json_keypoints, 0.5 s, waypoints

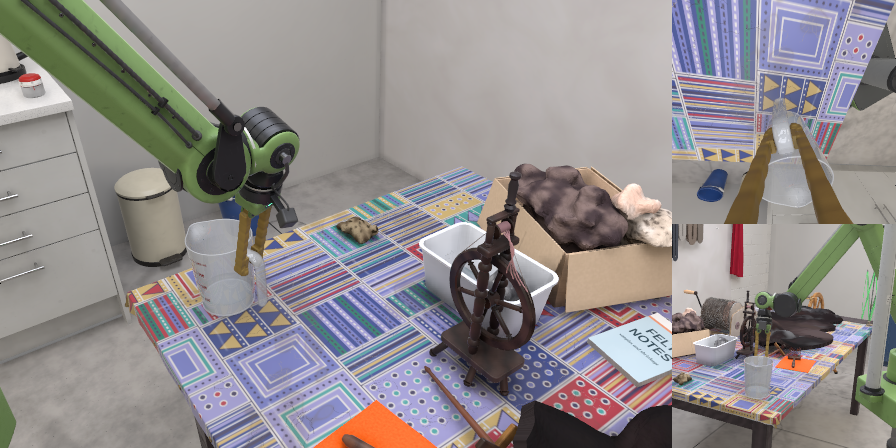R 381 504 905, -24 11 -96, -43 -90 1, 18. Camera 694 -264 1494, -17 83 -53, 98 18 -2
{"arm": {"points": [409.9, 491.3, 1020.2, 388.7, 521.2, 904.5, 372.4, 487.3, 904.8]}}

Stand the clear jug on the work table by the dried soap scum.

{"arm": {"points": [411.1, 490.0, 1013.0, 385.1, 512.6, 897.6, 376.6, 494.4, 897.7]}}
